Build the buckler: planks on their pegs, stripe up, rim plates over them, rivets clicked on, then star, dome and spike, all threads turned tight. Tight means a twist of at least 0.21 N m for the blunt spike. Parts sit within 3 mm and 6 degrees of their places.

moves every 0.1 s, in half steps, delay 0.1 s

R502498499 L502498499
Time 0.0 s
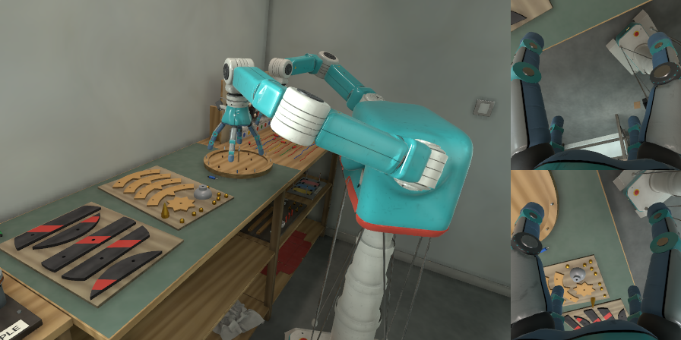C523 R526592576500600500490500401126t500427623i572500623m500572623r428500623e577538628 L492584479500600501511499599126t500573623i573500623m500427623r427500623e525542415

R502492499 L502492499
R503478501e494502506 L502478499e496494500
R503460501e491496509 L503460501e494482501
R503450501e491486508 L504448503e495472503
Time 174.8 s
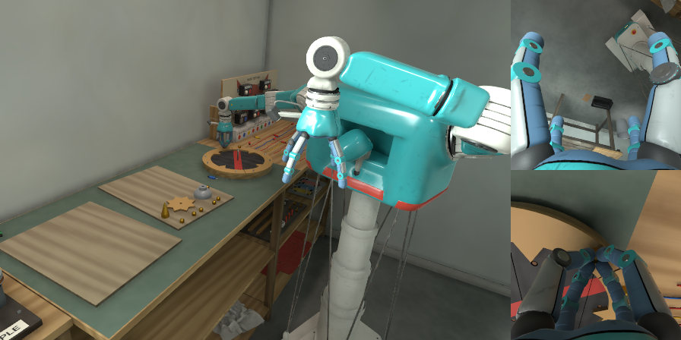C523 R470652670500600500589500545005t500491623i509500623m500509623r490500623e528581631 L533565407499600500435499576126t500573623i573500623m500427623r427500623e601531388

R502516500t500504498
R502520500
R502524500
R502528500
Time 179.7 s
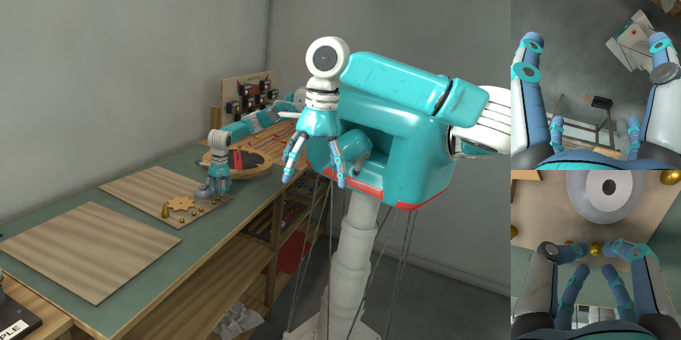C523 R475655540500600500589500546026t500480623i519500623m500519623r480500623e506601606 L533565407499600500435499576126t500573623i573500623m500427623r427500623e601531388

R500514500
R502504502
hold
hold
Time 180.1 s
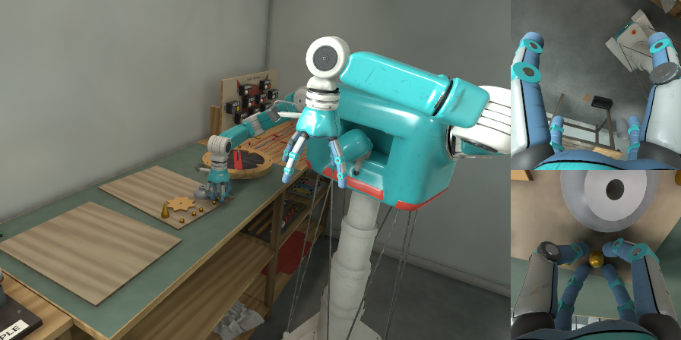C523 R475659540500600500589500546026t500480623i519500623m500519623r480500623e507603606 L533565407499600500435499576126t500573623i573500623m500427623r427500623e601531388

Rt500503500i496500500m500496500r504500500
R502502500t500510500i495500500m500495500r510500500
Rr508500500
R500502502t500504500i495500500m500495500r505500500
Rt500503500i495500500m500495500r504500500
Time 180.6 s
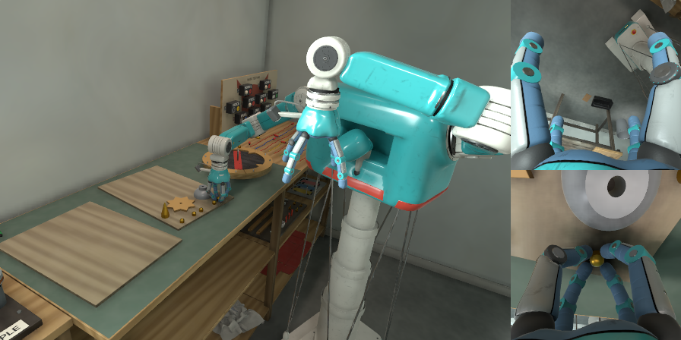C523 R475659540500600499589500546015t500487623i516500623m500515623r486500623e507603605 L533565407499600500435499576126t500573623i573500623m500427623r427500623e601531388

R500500504t500499500i497500500m500499500
R500490502t500509496i489500494m500489494r512500494
R500474504t500516490i478500486m500479486r522500485
R499446512t500520487i473500481m500473481r527500480
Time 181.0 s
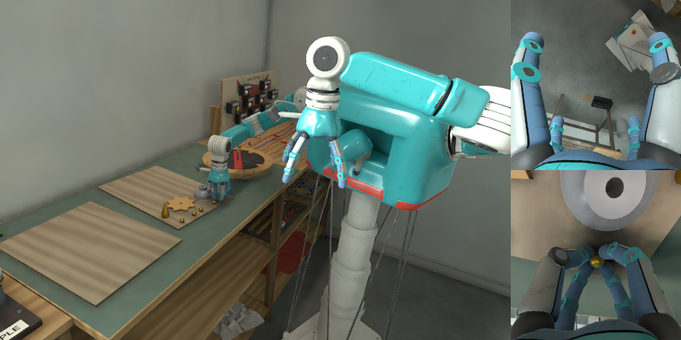C523 R475659540500600500589500546012t500488623i514500624m500514623r488500624e506603606 L533565407499600500435499576126t500573623i573500623m500427623r427500623e601531388

R496430524t500518488i475500482m500475483r525500482e498468522
R488438551i474500481m500474482r525500481
R481458576t500519487i473500480m500473481r526500480
R476476598m500473480r527500479
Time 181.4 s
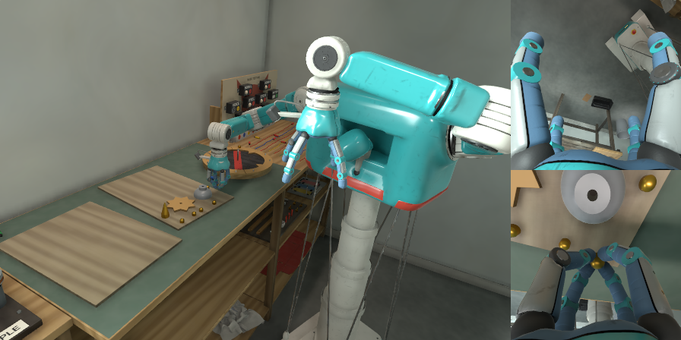C523 R473647546500600500589500546009t500490622i512500622m500513622r490500622e506596611 L533565407499600500435499576126t500573623i573500623m500427623r427500623e601531388

R474486611e549458558
R470490619
R469492623
R469492625
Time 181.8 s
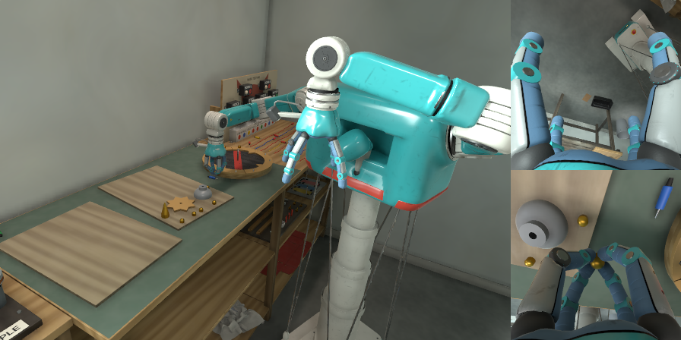C523 R467644569500600499589500545008t500490622i512500622m500512622r490500622e516586623 L533565407499600500435499576126t500573623i573500623m500427623r427500623e601531388

R469492623
R468492621
R469492623
R469492625e511494507
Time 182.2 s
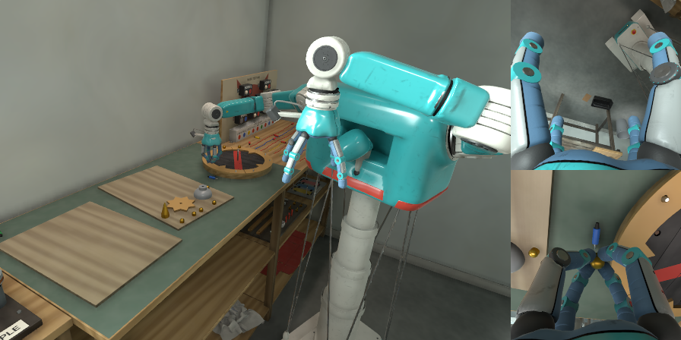C523 R460642596500600499589500545008t500490622i512500622m500512622r490500622e524580629 L533565407499600500435499576126t500573623i573500623m500427623r427500623e601531388

R469492623
R470494617
R473492605
R479494582
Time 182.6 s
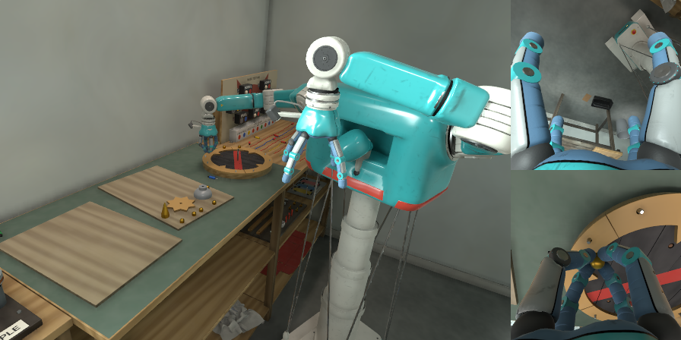C523 R454641622500600499589500545008t500490622i512500622m500512622r490500622e525579630 L533565407499600500435499576126t500573623i573500623m500427623r427500623e601531388

R485500560
R491512535
R497520516
R501514506
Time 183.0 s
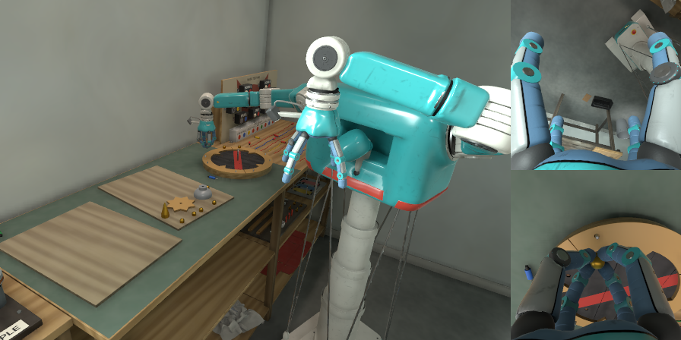C523 R450642636500600499589500545008t500490622i512500622m500512622r490500622e521578628 L533565407499600500435499576126t500573623i573500623m500427623r427500623e601531388

hold
hold
R500508498
R498520498502500500500
